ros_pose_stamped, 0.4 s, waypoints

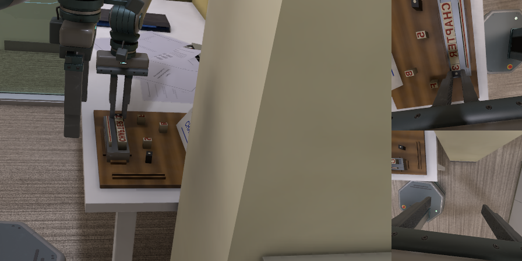R 333 -403 273, 0 0 -100, 0 -100 0, 128. L 405 46 56, -1 0 -100, -99 -10 1, 19. Camera 404 -1240 686, 15 88 -45, 99 -10 13
right_pose: {position: {x: 0.3335, y: -0.4027, z: 0.2727}, orientation: {x: -1.000, y: 0.000, z: 0.002, w: 0.001}}
right_gripper: {position: 0.1280}
left_pose: {position: {x: 0.4052, y: 0.0459, z: 0.0559}, orientation: {x: 0.743, y: -0.669, z: -0.002, w: 0.002}}
left_gripper: {position: 0.0195}

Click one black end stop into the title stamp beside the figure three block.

right_pose: {position: {x: 0.3328, y: -0.4024, z: 0.2730}, orientation: {x: -1.000, y: -0.001, z: 0.002, w: 0.001}}
left_pose: {position: {x: 0.4044, y: 0.0471, z: 0.0331}, orientation: {x: 0.743, y: -0.669, z: -0.001, w: 0.000}}
left_gripper: {position: 0.0092}
